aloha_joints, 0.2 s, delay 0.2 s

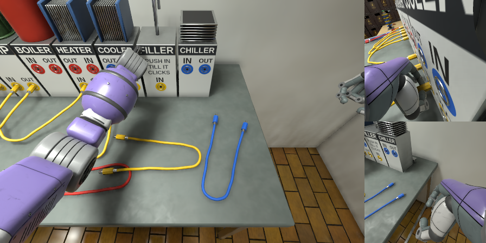R joints 91 89 -72 94 116 -65 -1, 419 -399 193, -26 42 -87, 96 17 -20, 16, tips 17 25 106, 17 69 108, 6 43 75, -10 40 66. L joints 66 9 -28 63 -16 -94 109, 648 242 43, 35 -1 -93, -4 -100 0, 1, tips 13 -39 103, 17 -63 109, 7 -46 62, -10 -43 56. Torso joints 469. Base. Head 0 52. Camera 140 1 501, 62 0 -79, 0 -100 0
[1.160, 0.158, -0.486, 1.104, -0.273, -1.639, 1.902, 0.01, 0.013, -0.039, 0.103, 0.017, -0.063, 0.109, 0.007, -0.046, 0.062, -0.010, -0.043, 0.056, 1.597, 1.562, -1.255, 1.637, 2.032, -1.127, -0.011, 0.17, 0.017, 0.025, 0.106, 0.017, 0.069, 0.108, 0.006, 0.043, 0.075, -0.010, 0.040, 0.066, 0.469, 0.000, 0.000, 0.000, 0.000, 0.906]

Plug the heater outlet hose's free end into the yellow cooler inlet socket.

[1.132, 0.185, -0.477, 1.161, -0.262, -1.636, 1.878, 0.00, 0.021, -0.060, 0.090, 0.025, -0.033, 0.088, 0.007, -0.046, 0.062, -0.010, -0.043, 0.056, 1.596, 1.560, -1.256, 1.637, 2.030, -1.126, -0.009, 0.17, 0.017, 0.025, 0.106, 0.017, 0.069, 0.108, 0.006, 0.043, 0.074, -0.010, 0.040, 0.066, 0.469, 0.000, 0.000, -0.001, 0.002, 0.906]
